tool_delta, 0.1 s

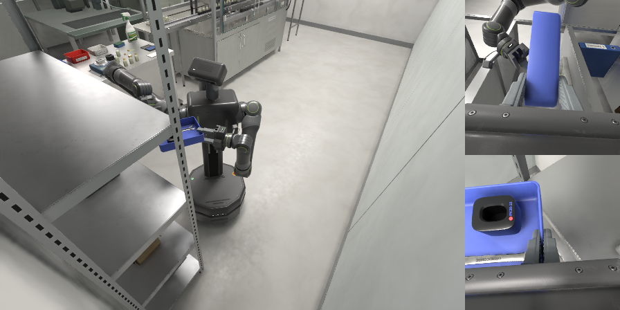R -320 675 777, 27 77 -58, -91 0 -42, 4. L -127 686 805, -97 0 26, 0 100 0, 45. Camera 1810, 2 71 70, 100 -3 0

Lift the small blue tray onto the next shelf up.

R513499485501500500496 L501480501499501500490
